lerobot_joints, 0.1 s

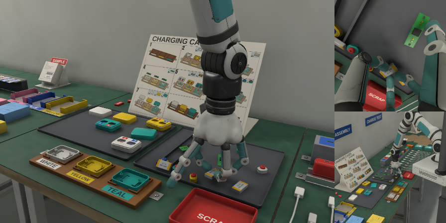R joints 3 53 104 0 23 79, 561 -23 20, 0 0 -100, 15 -99 0, 19, tips 0 -18 133, 103 -33 137, 10 15 132, -10 14 132, -104 -34 136. Torso joints 781. Base. Camera 136 -395 370, 57 74 -35, 79 -61 2
{"j1.pos": 2.6, "j2.pos": 53.0, "j3.pos": 104.0, "j4.pos": -0.5, "j5.pos": 23.0, "j6.pos": 79.1, "grip.pos": 12, "thumb_x.pos": 0.0, "thumb_y.pos": -17.9, "thumb_z.pos": 132.7, "index_x.pos": 102.7, "index_y.pos": -33.4, "index_z.pos": 137.3, "middle_x.pos": 10.4, "middle_y.pos": 14.5, "middle_z.pos": 132.0, "ring_x.pos": -9.7, "ring_y.pos": 14.2, "ring_z.pos": 132.4, "little_x.pos": -104.4, "little_y.pos": -33.9, "little_z.pos": 136.0, "t1.pos": 781.3, "forward.pos": 0.0, "left.pos": 0.0, "turn_left.pos": 0.0}

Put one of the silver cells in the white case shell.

{"j1.pos": 1.8, "j2.pos": 50.2, "j3.pos": 106.1, "j4.pos": -0.6, "j5.pos": 23.7, "j6.pos": 77.5, "grip.pos": 11, "thumb_x.pos": 0.0, "thumb_y.pos": -15.4, "thumb_z.pos": 130.7, "index_x.pos": 103.7, "index_y.pos": -33.4, "index_z.pos": 136.3, "middle_x.pos": 11.1, "middle_y.pos": 13.7, "middle_z.pos": 132.0, "ring_x.pos": -10.7, "ring_y.pos": 12.2, "ring_z.pos": 132.4, "little_x.pos": -104.4, "little_y.pos": -33.9, "little_z.pos": 137.0, "t1.pos": 781.3, "forward.pos": 0.1, "left.pos": 0.1, "turn_left.pos": 0.0}
